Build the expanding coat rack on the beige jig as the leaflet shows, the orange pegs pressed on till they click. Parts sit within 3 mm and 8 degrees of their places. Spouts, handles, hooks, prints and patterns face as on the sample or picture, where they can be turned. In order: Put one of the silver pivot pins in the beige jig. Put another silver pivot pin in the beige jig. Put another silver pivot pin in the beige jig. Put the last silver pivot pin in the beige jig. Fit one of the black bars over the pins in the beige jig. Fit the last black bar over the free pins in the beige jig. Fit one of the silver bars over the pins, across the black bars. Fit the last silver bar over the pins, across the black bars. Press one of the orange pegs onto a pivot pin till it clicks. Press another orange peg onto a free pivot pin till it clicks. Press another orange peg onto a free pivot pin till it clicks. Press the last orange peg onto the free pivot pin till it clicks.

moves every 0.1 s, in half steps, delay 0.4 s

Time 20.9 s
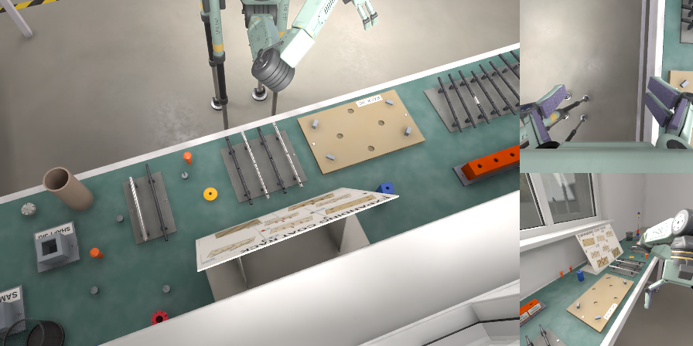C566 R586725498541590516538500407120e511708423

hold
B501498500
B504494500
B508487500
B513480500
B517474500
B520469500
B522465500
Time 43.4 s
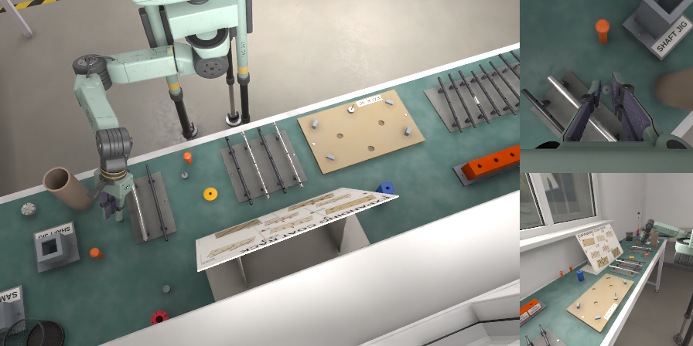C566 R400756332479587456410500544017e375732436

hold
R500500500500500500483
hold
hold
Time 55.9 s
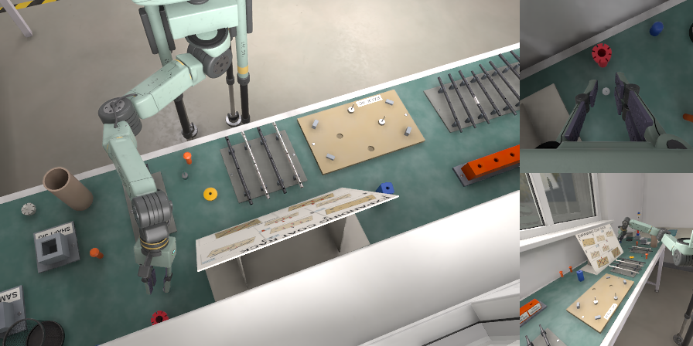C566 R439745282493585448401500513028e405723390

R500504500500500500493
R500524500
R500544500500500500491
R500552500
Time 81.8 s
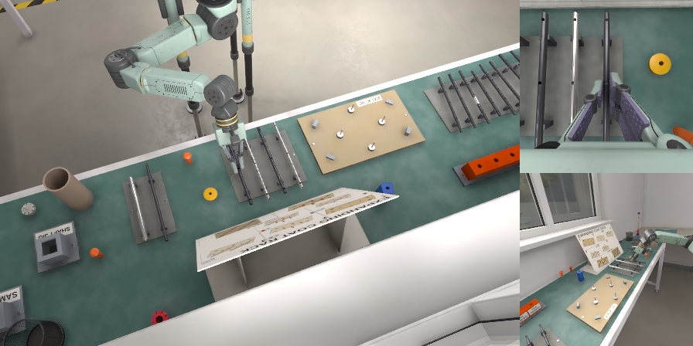C566 R485759374517586452406500466010e397732442

R573432528500530500500
R591452535500532500500
R599470536500530500500
R603482538500528500500e608446450
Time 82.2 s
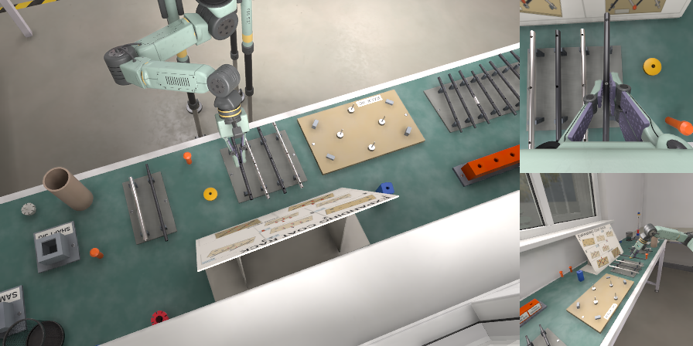C566 R490745376512586451403500475010e403721437

R601492539500526500500e611458455
R607496540499526498500
R604498540499524498500
R603500541500524500500
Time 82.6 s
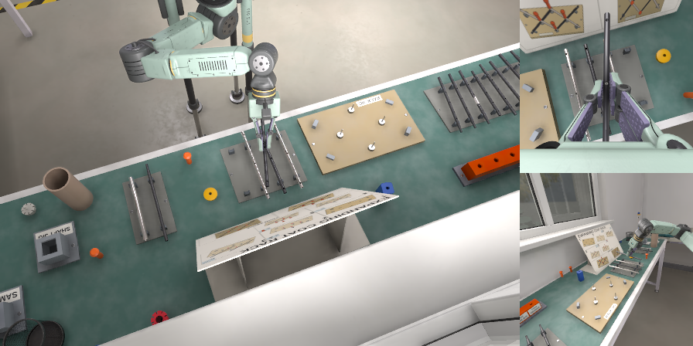C566 R511738384501586450400500498010e423706427

R605500541500526500500
R608502542499526498500
R605506541499526498500e631496502
R604510540499524498500e630506508
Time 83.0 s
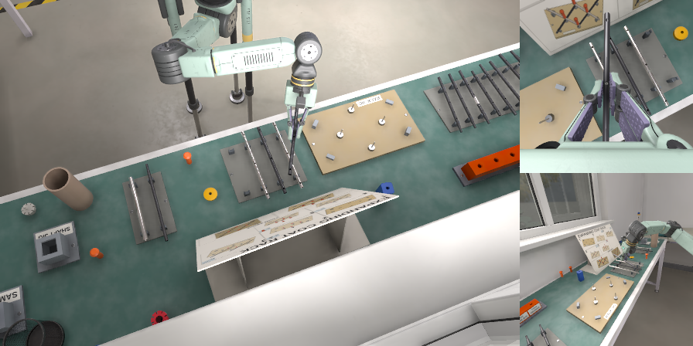C566 R534737392491586450401499517010e450698420

R597520537500520500500
R588530535499516498500
R559538523
R527540510
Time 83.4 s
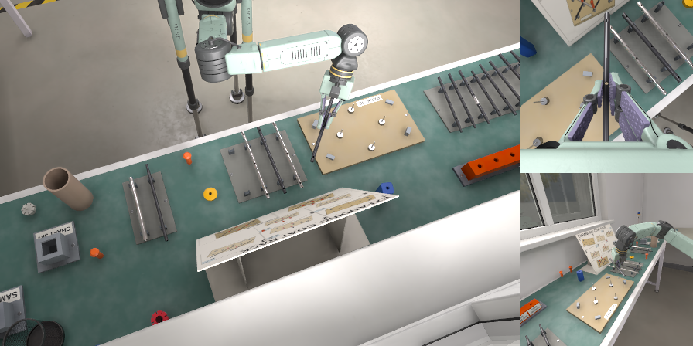C566 R556739401481586453407500536010e479696421

R506530501
R501522502
R500512500
hold
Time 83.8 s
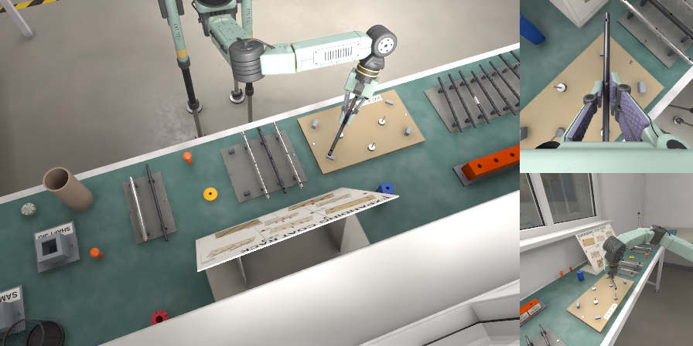C566 R570746406478586454410500543010e494700423

hold
hold
R500508500503500500500
R500518500
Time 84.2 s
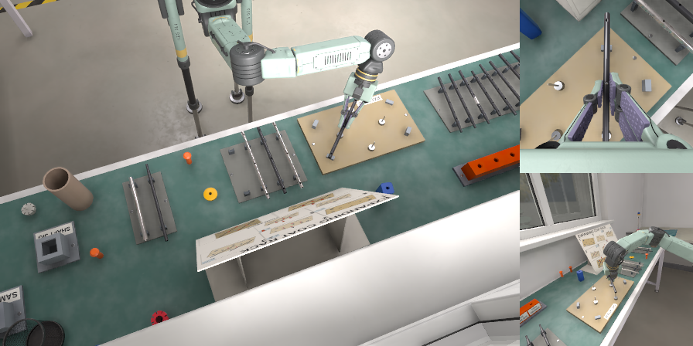C566 R570749406479586454410500543010e494701422

R500522500
R500522500
R500526500
R500530500
R500528500
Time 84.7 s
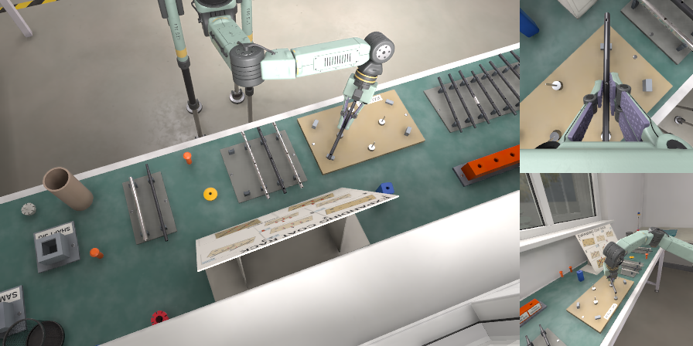C566 R570751406478587455410500543010e494703421

R500522500
R501512502
hold
hold
